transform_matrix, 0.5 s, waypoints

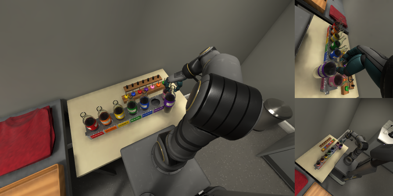R 295 -140 250, 0 0 -100, 57 82 0, 18, tips 13 22 104, 18 52 105, 3 53 105. Base. Camera 3 128 733, 51 -24 -83, -43 -90 0
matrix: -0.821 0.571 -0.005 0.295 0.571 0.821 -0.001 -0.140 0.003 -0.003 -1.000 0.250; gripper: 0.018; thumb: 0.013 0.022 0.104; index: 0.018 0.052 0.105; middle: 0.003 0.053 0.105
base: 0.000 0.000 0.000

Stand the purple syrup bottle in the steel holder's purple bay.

matrix: -0.821 0.571 0.001 0.372 0.571 0.821 0.002 -0.103 0.001 0.002 -1.000 0.246; gripper: 0.003; thumb: 0.014 0.037 0.100; index: 0.017 0.043 0.102; middle: 0.003 0.048 0.103
